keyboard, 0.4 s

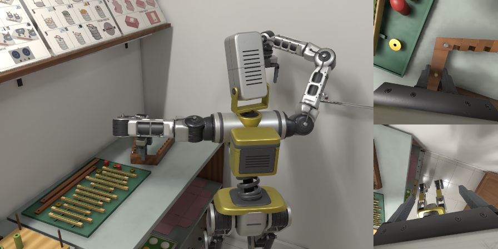R 370 526 1634, 0 100 0, 100 0 7, 110. L -232 916 1578, -1 100 0, 15 0 99, 28. Base. Camera 960, 0 42 91, 100 1 0

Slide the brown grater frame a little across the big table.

L> d31 s19 x28
